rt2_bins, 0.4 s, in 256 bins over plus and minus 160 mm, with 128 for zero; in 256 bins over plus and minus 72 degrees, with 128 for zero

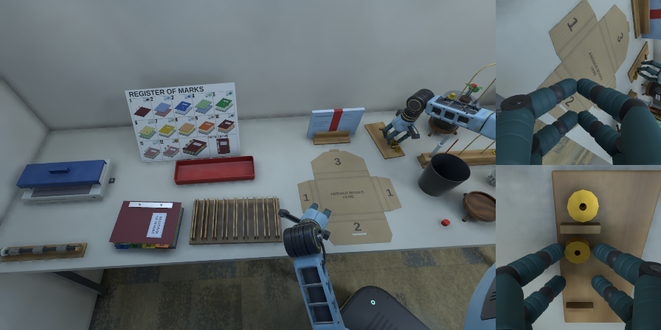R 521 -512 27, 7 -4 -100, 52 86 0, 26, tips 18 -20 131, 19 22 131, -19 21 131, -19 -21 131. L 478 77 169, 18 -66 -73, 20 -70 69, 0, tips 19 5 130, 19 -8 130, -19 -7 130, -19 6 131. Base. Camera 349 437 909, 45 -37 -81, -67 -74 -3

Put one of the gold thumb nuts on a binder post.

0 128 128 128 128 128 128 253 128 144 118 128 103 111 128 103 112 128 153 112 128 128 128 128 128 128 255 128 128 128 128 128 128 128 128 128 128 128 128 128 128 128
